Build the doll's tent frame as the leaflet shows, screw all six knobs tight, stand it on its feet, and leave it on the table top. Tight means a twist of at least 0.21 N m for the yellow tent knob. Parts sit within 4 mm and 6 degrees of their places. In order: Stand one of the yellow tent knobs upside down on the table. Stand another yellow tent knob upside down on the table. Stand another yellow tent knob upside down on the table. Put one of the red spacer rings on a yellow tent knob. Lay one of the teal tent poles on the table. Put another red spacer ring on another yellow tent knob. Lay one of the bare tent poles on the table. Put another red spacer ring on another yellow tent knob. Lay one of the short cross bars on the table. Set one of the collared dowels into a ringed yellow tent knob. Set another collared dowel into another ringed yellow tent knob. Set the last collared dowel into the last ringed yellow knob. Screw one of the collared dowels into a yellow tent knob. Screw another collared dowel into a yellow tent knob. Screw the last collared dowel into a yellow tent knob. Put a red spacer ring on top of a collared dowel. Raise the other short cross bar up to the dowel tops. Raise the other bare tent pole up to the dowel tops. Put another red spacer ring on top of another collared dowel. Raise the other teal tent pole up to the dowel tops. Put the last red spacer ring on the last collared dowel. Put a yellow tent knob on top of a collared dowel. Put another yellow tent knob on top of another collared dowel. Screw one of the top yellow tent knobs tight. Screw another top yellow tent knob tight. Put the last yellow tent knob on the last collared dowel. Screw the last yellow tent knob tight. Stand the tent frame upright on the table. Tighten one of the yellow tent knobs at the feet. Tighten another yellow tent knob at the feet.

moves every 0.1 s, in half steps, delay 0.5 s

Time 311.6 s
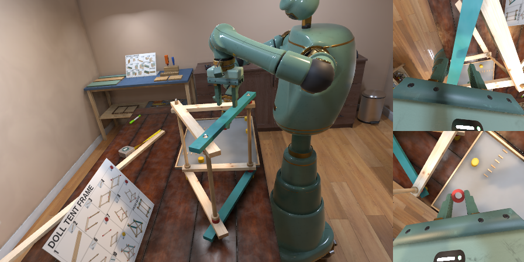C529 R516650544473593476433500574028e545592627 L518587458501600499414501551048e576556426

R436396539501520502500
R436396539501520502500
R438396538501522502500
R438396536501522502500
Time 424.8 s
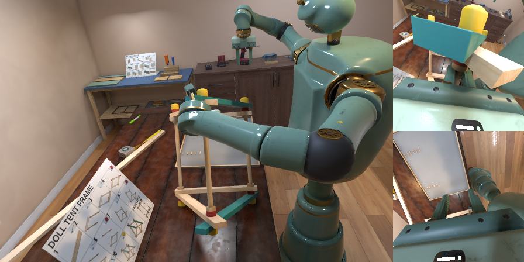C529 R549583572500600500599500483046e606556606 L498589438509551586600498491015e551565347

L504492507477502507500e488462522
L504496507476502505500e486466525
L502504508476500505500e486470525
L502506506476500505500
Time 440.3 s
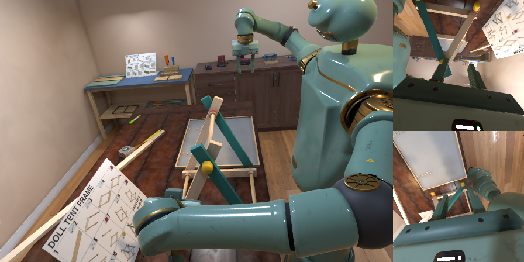C529 R546585541500600500598500483046e603558576 L480609368501558582401488510046e550565315

R500538500e492546502 L501540502e499550496
R500536500e494540502 L500536500e501544496
R500532500e496536501 L501532498e501540496
R502532499e496538501 L502530499e499538498
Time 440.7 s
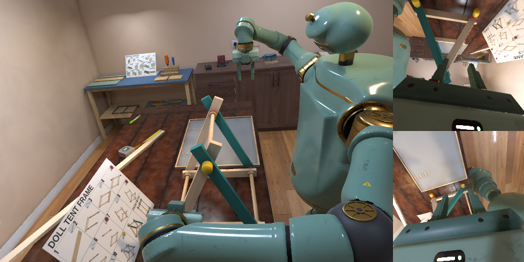C529 R546594541500600500598500483046e602568576 L479618367501558582401489510046e550576314

R502532499e494538502 L500532500e499538498
R500532500e496536501 L500532500e498536499
R500530500e496532501 L500528500e499536496
R500532500e496536501 L502532499e499538498
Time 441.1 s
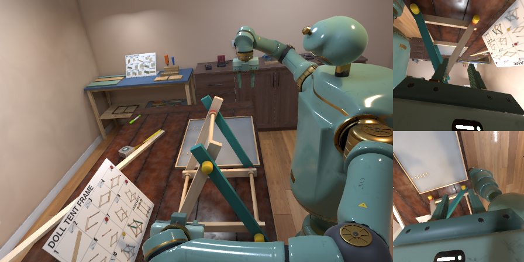C529 R546603541500600500598500483046e601578577 L479627368501558582401489510046e550587313

R502532499e494536502 L502532499e499540496
R500532500e496536501 L500532500e499538498
R500530500e496536501 L500532500e498538499
R500528500e494534502 L500530500e499536496
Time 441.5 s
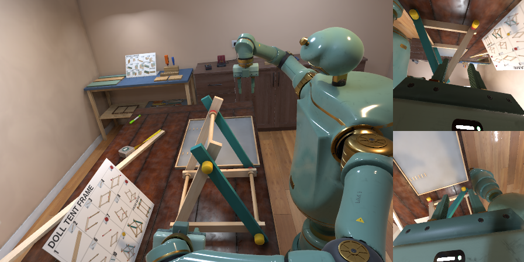C529 R546610541500600500598500483046e600586577 L479633368501558581401488510046e550595313

R500534500e496538501 L502532499e499540496
R502538499e494542502 L502536499e499544496
R502536499e494544502 L500536500e499546496
R502540501e494546502 L500538500e499548496
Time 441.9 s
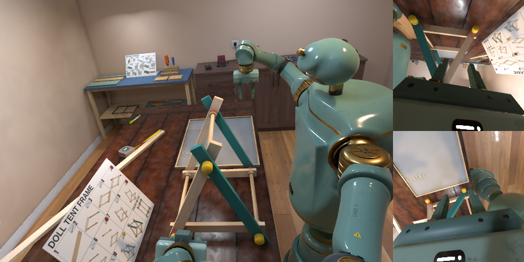C529 R546616541500600500598500483046e599594577 L479640368501558581401489510046e550603312

R501542502e494548502 L502542499e499550496
R500540500e494544502 L502540501e499550496
R502534499e494538502 L502534499e499548496
R504524499e494534502 L502524499e499544496
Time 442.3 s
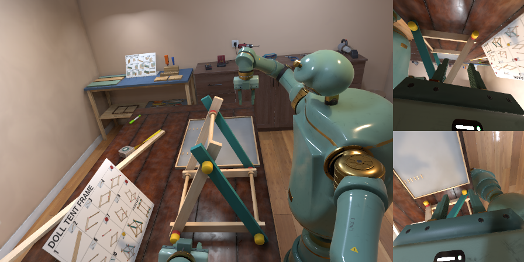C529 R546624541500600500598500483046e599602577 L479648368501558581401489510046e550612311

R502512499e496520501 L502512499e499530498
R502504499 Le499514498
hold
hold
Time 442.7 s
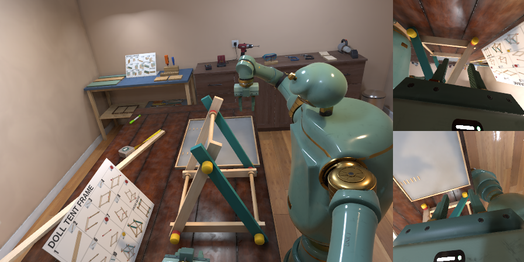C529 R546633541500600500598500483046e597614578 L479657368501558581401489510046e550625310

hold
L500500500
L494506510498500499500
L483516528490500494500
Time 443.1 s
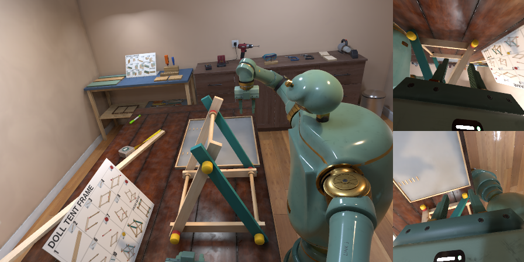C529 R546635541500600500598500483046e597617578 L480659368501558581401489510046e550629310

L470530548482502488500
L456544566473502485500
L449550577468502484500
L446552582467500484500
L446552582467500484500
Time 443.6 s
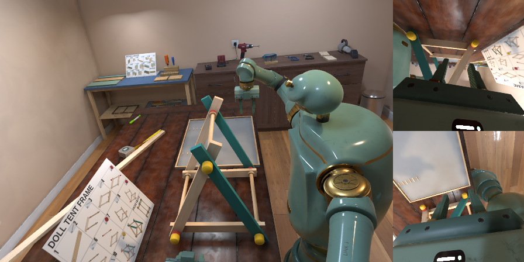C529 R546635541500600500598500483046e597617578 L479659368501558581401489510046e549629310

L446550580467500484500
L452546572468500488500
L462536558473498491500
L473524539482498495500
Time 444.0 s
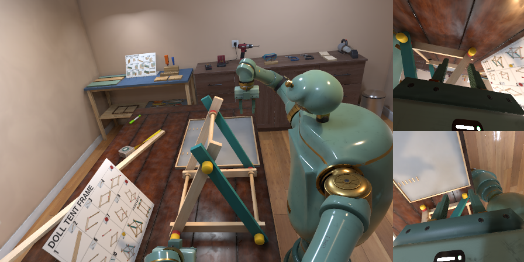C529 R546635541500600500598500483046e597617578 L471667381509571570401501512046e534630321

hold
L497502503
hold
hold
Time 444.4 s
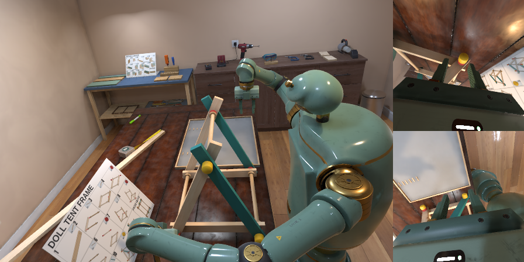C529 R546635541500600500598500483046e597617578 L459678397519584551402515511046e516629343

hold
L505522511
L512544521
L513550525
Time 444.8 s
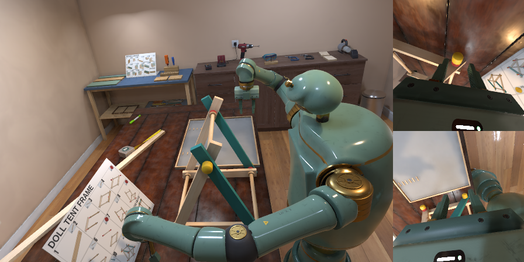C529 R546635541500600500598500483046e597617578 L456681402521587544402519509046e512628353

L513542523
L512536521
L509530516
L505518509
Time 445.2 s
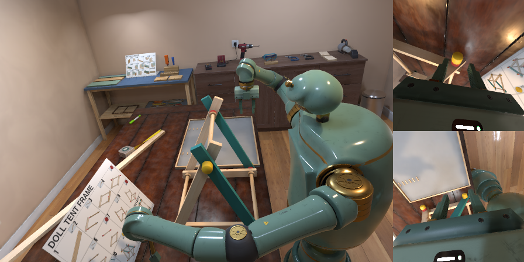C529 R546635541500600500598500483046e597617578 L456683403520587544402518509046e512629353

hold
hold
L499498498500500500460
L500498500500500500460
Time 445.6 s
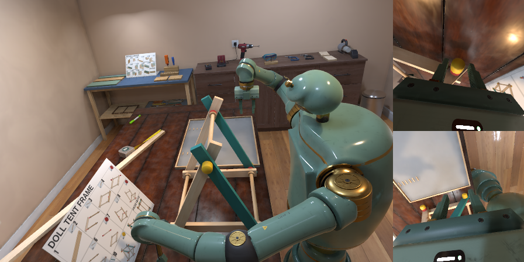C529 R546635541500600500598500483046e597617578 L459692408521587544402518509046e512635354

L500500500500500500468
hold
L500500500499500502500
L500500500500500508500
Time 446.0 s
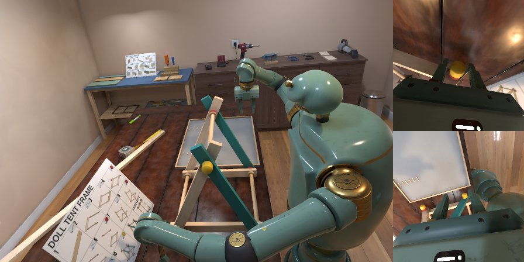C529 R546635541500600500598500483046e597617578 L459695409520587544402518509046e512636354

L500500500502500514500
L498500501502500520500
L498500499503500526500
L498500499502500531500
L498500499503500532500
